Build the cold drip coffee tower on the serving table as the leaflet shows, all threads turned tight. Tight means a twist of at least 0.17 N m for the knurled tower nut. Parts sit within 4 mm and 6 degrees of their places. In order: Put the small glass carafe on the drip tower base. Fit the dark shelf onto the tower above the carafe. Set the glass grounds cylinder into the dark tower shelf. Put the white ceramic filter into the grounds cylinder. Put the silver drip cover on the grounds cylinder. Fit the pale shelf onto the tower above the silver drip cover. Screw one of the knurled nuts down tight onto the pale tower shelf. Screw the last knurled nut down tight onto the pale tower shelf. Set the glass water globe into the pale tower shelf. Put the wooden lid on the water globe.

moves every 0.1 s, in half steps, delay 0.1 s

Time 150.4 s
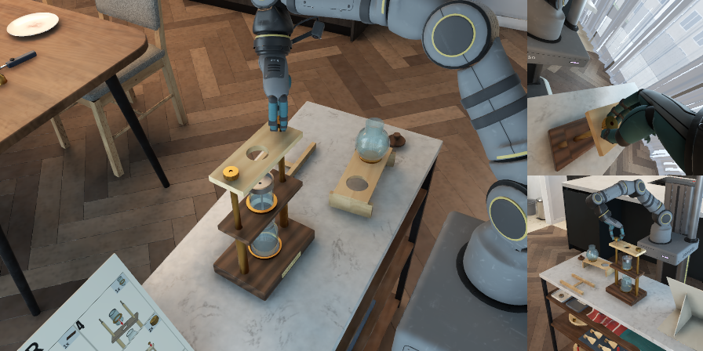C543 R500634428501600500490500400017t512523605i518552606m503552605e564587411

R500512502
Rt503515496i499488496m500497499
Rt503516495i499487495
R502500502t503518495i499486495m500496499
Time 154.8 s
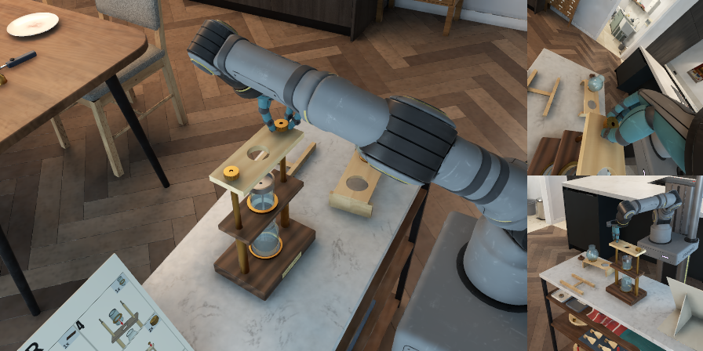C543 R500636428499600502590500543019t513523605i518554607m503555606e536593362

R498494498500420500500t500498500i499501500m500502500
R498492500500388500500t500497500i500501500m500502500e588426446
R500490500500364498500t500494500i500508499m500507500e620408457
R500490500500352498500i500509498m501508499
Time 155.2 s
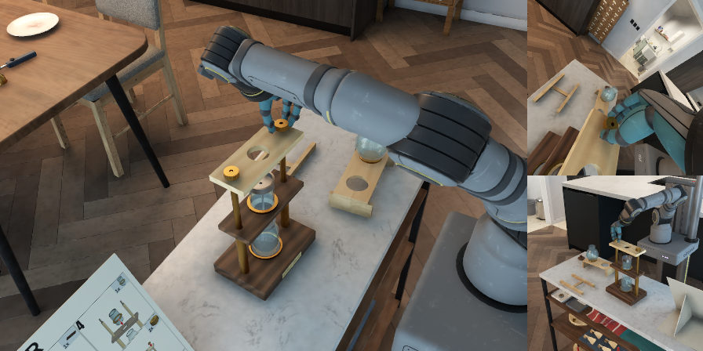C543 R499635428499600501560500580026t513520605i518557607m503558606e547584355

R502494500499348496500i500506499m501506499
R500498500500348498500i500501499m500501499
R500504498500352498500e645436571
R498508498500358498500m500498500e615458565
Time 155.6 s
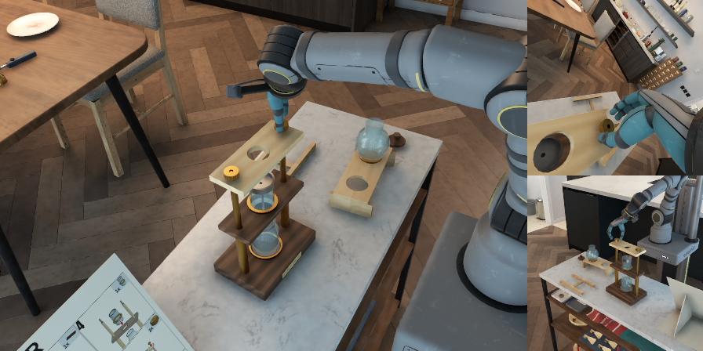C543 R500633428499600500483500599034t513517605i518563605m503563605e571570360

R500510498500366498500i500499500e578478548
R498506500502374500500
R500502502502378500500
R501498506502376502500
